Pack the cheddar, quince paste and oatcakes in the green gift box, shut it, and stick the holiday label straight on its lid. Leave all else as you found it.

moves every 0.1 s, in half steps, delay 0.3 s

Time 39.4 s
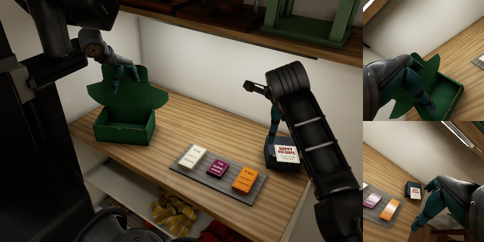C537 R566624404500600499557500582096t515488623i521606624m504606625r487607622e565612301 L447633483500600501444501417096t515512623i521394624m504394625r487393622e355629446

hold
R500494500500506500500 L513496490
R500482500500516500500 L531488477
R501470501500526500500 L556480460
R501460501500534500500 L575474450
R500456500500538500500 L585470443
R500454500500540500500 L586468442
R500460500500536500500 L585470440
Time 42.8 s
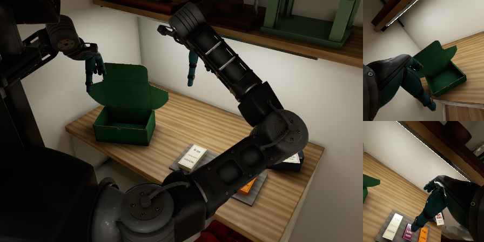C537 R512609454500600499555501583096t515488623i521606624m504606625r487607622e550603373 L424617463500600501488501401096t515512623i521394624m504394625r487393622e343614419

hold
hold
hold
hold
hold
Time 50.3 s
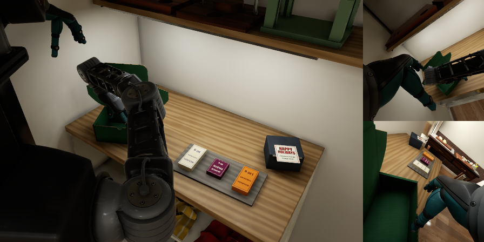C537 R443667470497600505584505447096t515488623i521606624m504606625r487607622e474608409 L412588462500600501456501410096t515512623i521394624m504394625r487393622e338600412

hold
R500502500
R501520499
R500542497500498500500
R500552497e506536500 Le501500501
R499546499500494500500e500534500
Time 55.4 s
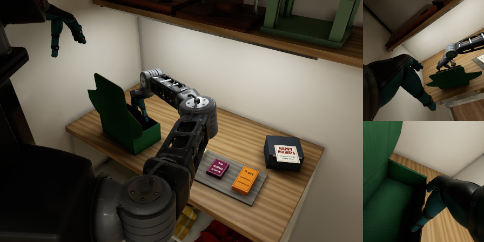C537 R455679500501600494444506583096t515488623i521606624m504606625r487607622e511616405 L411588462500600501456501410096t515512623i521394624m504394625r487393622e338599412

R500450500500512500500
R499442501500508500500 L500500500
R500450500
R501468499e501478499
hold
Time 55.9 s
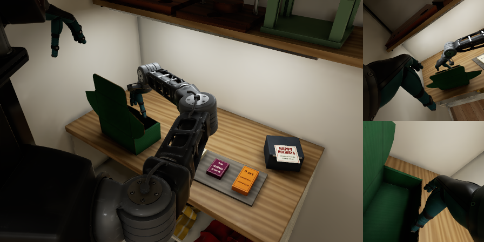C537 R455673501500600493448506585096t515488623i521606624m504606625r487607622e511613406 L411587462500600501456501410096t515512623i521394624m504394625r487393622e338599412

hold
hold
hold
Lt500503499i500496498m500499499
Lt499510495i500488494m500492496r500496498
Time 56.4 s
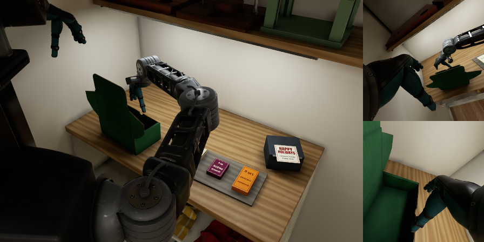C537 R455666500500600493450506586096t515488623i521606624m504606625r487607622e511609405 L411587462500600501456501410096t515512623i521394624m504394625r487393622e338600412

Lt499517490i500481487m500484490r500492495
Lt501520486i500479485m500483488r500483488
Lt502515488m500484487r500481486
Lt500508492i500492492
Lt498503496m500494495r500492493
hold
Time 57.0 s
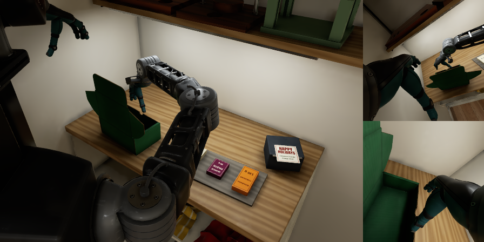C537 R455666500500600493450506586096t515488623i521606624m504606625r487607622e511609405 L411588462500600501456501410096t515531612i521376612m504378615r487381614e338600412

Lt500501499
Rt500498499i500504498m500501499
Rt499490496i500512494m500507496r500504498
Rt500482490i500518489m500512493r500509495
Rt498481487i500520486m500520487r500518488
Rt502485488i500517486m500514489r500519486
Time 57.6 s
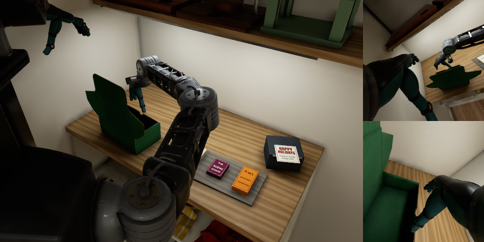C537 R455666500500600493450506586096t515487623i521606624m504606625r487607622e511609405 L411588462500600501456501410096t514536606i521370607m504370608r487370604e338600412

Rt502492492i500505493m500511491
Ri500505495m500506495r500508493
Rt499499498m500504497
R501500499t498501500i500502499m500501500r500501499
R518500484500504500500t499501500
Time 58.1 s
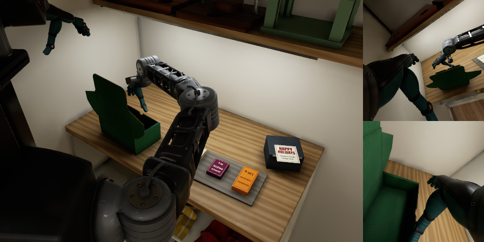C537 R455666500500600493450506586096t516465608i521627609m504626611r487628607e511609405 L411588462500600501456501410096t515536606i521370607m504370608r487370604e338600412

R542502466501508501500i500499500m500499500r500499501
R572502447503514503500
R585504435503516503500
R592502428503518503500
R592504425500518503500e594488427
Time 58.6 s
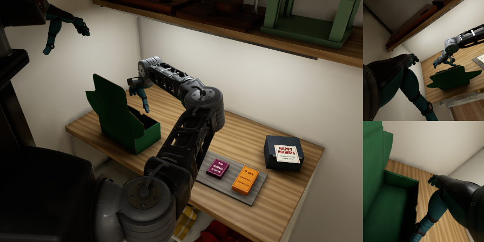C537 R457666499500600493451506587096t515464607i521629608m504630609r487631605e517608403 L411587462500600501456501410096t515536606i521370607m504370608r487370604e338600412

R592504425500518503500e586490422
R592504428501518504500e580492413
R592506428501520504500
R593502426501522504500
R592504428501524504500
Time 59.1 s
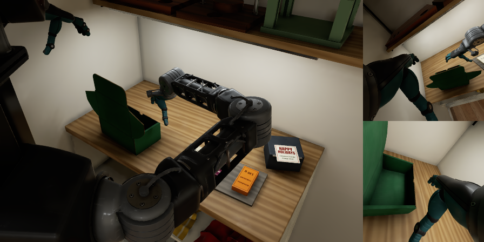C537 R478667481497600496465503593096t515464607i521629608m504629609r487630605e542605385 L412587462500600501456501410096t515536606i521370607m504370608r487370604e338599412

R592504425501526504500
R592504425501528504500
R592504428504530504500
R592504428504532504500
R593504426503534506500
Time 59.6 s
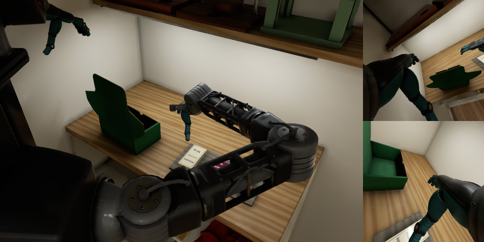C537 R504668461492600500486499599096t515464607i521629608m504629609r487630605e559607360 L411588462500600501456501410096t515536606i521370607m504370608r487370604e338599412

R593504426503534506500
R592504428504536507500
R590504426504536507500
R592504425504538507500e485520393
R590508426504536507500
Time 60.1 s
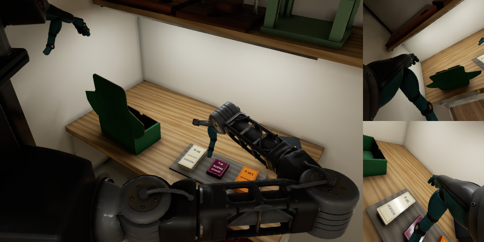C537 R527669442489599507515495599096t515464607i521629608m504629609r487630605e566612331 L411588462500600501456501410096t515536606i521370607m504370608r487370604e338599412

R585514432506534506500
R563534450503526503500
R538554470501516501500
R514558489e497508497
R506548497500502500500
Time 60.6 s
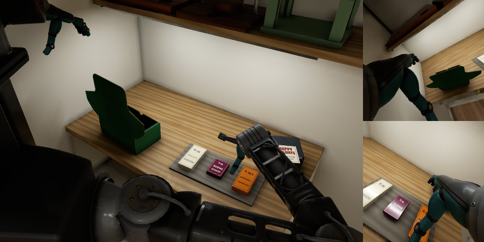C537 R550671424486598516545492589096t515464607i521629608m504629609r487630605e562617305 L411588462500600501456501410096t515536606i521370607m504370608r487370604e338599412

R500528500
hold
hold
hold
R499520501t500506506i500490509m500490509r500489509
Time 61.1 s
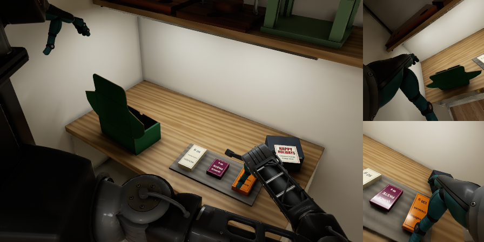C537 R555682420486598517552492585096t515464607i521629608m504629609r487630605e561618302 L411588462500600501456501410096t515536606i521370607m504370608r487370604e338599412

R499538501t500511509i500488509m500489509r500488510
R499542501500498500500t500511509i500487510m500488510r500487509
R501532501t500509506i500486509m500488508r500487508
R500518500t500506503i500489507m500488507r500487507
R500508500t500498500i500486506m500487505r500489505
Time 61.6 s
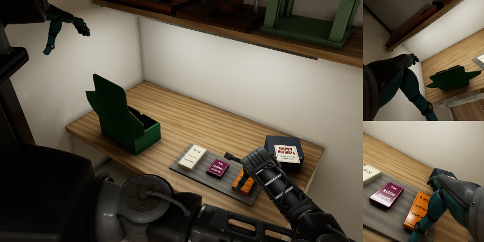C537 R555686420486598517552492585096t515469612i521622614m504622615r487622612e562618303 L411588462500600501456501410096t515536606i521370607m504370608r487370604e338599412

Rt500491493i500493503m500488503r500489502
Rt500496497i500499501m500501500r500496501
Rt500503501i500498501m500503499
Rt500510505i500494502m500503499
Rt500510505i500493502m500499500
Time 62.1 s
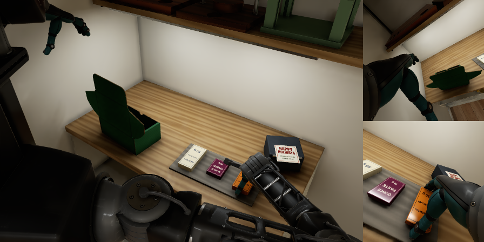C537 R555691420486598517551492586096t516474616i521605624m504604625r488604621e562617305 L412588462500600501456501410096t515536606i521370607m504370608r487370604e338599412

Rt500510504i500492502m500497501r500499500
Rt499509504i500490503m500496502r500497500
Ri499488503m500496501r500496500
Rm500497501r500498500
Rr500498500
